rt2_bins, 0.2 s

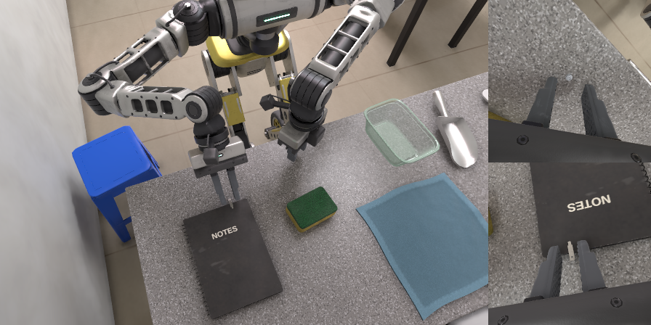R 521 -280 36, 62 0 -79, 0 -100 0, 20. L 464 -91 31, 0 0 -100, -50 87 0, 30. Camera 807 -338 691, -47 16 -87, 34 94 -2

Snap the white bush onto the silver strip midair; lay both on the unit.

0 128 128 123 128 128 128 209 127 126 119 128 128 128 218
